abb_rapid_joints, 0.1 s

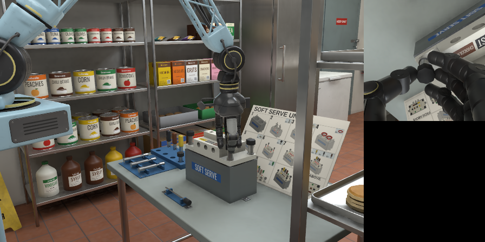R joints 28 39 -2 110 8 29 -79, 622 -297 203, 6 2 -100, 72 69 6, 25, tips 0 -23 175, 30 13 176, 0 26 178, -30 12 175. Torso joints 615. Base. Camera -203 -892 527, 69 68 -23, 70 -72 -3
MoveAbsJ [27.5,39.1,-1.8,109.7,7.6,28.9,-79.3], vmax, fine, tool0;
g_MoveTo 25.2;
Set_thumb [0.0,-22.9,175.3];
Set_index [30.3,13.1,175.5];
Set_middle [0.0,25.6,178.4];
Set_ring [-30.3,12.1,175.4];
Set_torso [615.3];
Set_base [0.0,0.0,0.0];

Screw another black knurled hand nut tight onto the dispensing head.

MoveAbsJ [20.6,39.3,-9.5,110.4,15.2,27.7,-57.8], vmax, fine, tool0;
g_MoveTo 9.8;
Set_thumb [0.0,-10.9,171.3];
Set_index [30.3,14.3,175.2];
Set_middle [0.0,13.6,175.4];
Set_ring [-30.3,13.4,175.1];
Set_base [0.1,0.0,0.0];
